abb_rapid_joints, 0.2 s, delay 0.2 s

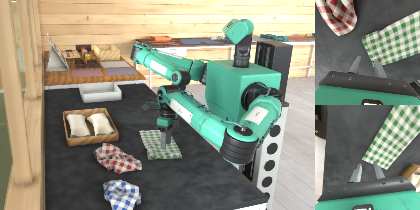R joints 106 30 -96 140 -90 89 -13, 365 -91 73, 22 -6 -97, 83 54 15, 36. L joints 87 44 -78 122 90 -100 -144, 478 167 73, 4 2 -100, -67 -74 -4, 40. Torso joints 495. Base. Camera 896 1266 649, -31 -89 -33, -95 32 2
T_ROB_R: MoveAbsJ [105.7,29.8,-95.7,139.8,-90.3,88.8,-12.7], vmax, fine, tool0;
T_ROB_R: g_MoveTo 36.1;
T_ROB_L: MoveAbsJ [86.6,44.2,-78.2,122.0,90.5,-99.8,-144.5], vmax, fine, tool0;
T_ROB_L: g_MoveTo 40.5;
Set_torso [495.4];
Set_base [0.0,0.0,0.0];

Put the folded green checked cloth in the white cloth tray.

T_ROB_R: MoveAbsJ [106.0,27.1,-95.4,137.6,-90.3,87.5,-28.8], vmax, fine, tool0;
T_ROB_R: g_MoveTo 39.1;
T_ROB_L: MoveAbsJ [87.1,38.1,-78.6,114.3,94.5,-101.9,-132.4], vmax, fine, tool0;
Set_torso [493.6];
